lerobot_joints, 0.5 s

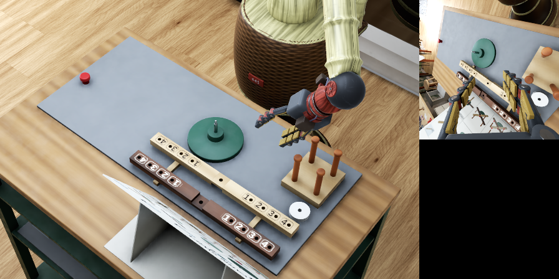R joints -43 22 29 68 -27 83 26, 544 302 1086, 7 -56 -83, -41 74 -53, 66. Torso joints 246. Camera 1472 869 2346, -49 -41 -77, -64 77 0
{"j1.pos": -42.6, "j2.pos": 22.5, "j3.pos": 29.3, "j4.pos": 68.0, "j5.pos": -27.3, "j6.pos": 82.5, "j7.pos": 26.0, "grip.pos": 50, "t1.pos": 245.7}

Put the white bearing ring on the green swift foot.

{"j1.pos": -43.5, "j2.pos": 24.1, "j3.pos": 30.1, "j4.pos": 64.1, "j5.pos": -21.7, "j6.pos": 71.7, "j7.pos": 42.6, "grip.pos": 50, "t1.pos": 245.7}
